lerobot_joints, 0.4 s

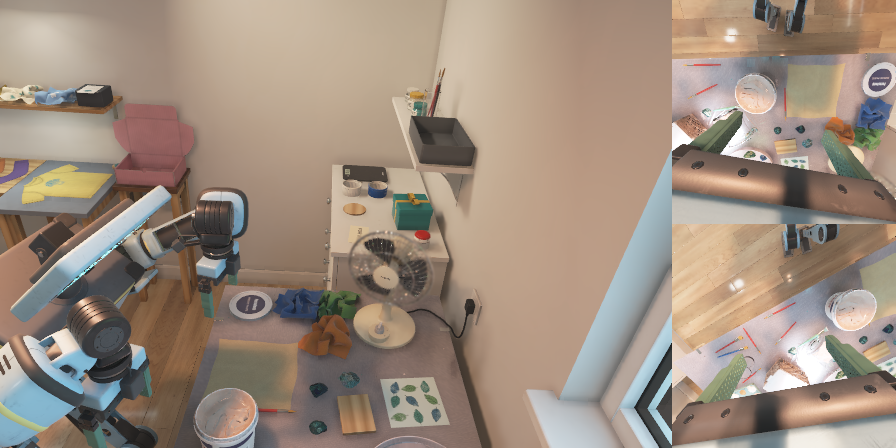R joints 158 43 -87 94 -60 115 -122, 452 -241 410, 1 0 -100, 0 100 0, 110. L joints 150 23 -76 86 -64 115 -108, 460 104 407, 0 0 -100, 0 100 0, 110. Torso joints 336. Base. Camera 889 -666 1129, -19 84 -52, 97 25 6
{"right_j1.pos": 158.2, "right_j2.pos": 43.4, "right_j3.pos": -86.5, "right_j4.pos": 94.2, "right_j5.pos": -59.7, "right_j6.pos": 114.8, "right_j7.pos": -121.6, "right_grip.pos": 100, "left_j1.pos": 149.7, "left_j2.pos": 23.3, "left_j3.pos": -75.5, "left_j4.pos": 86.5, "left_j5.pos": -63.5, "left_j6.pos": 115.0, "left_j7.pos": -107.5, "left_grip.pos": 100, "t1.pos": 335.5, "forward.pos": 0.0, "left.pos": 0.0, "turn_left.pos": 0.0}

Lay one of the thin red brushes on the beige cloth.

{"right_j1.pos": 158.2, "right_j2.pos": 43.3, "right_j3.pos": -86.5, "right_j4.pos": 94.2, "right_j5.pos": -59.7, "right_j6.pos": 114.7, "right_j7.pos": -121.5, "right_grip.pos": 100, "left_j1.pos": 149.7, "left_j2.pos": 23.3, "left_j3.pos": -75.5, "left_j4.pos": 86.5, "left_j5.pos": -63.5, "left_j6.pos": 115.1, "left_j7.pos": -107.5, "left_grip.pos": 100, "t1.pos": 335.5, "forward.pos": 19.7, "left.pos": -68.6, "turn_left.pos": 3.6}
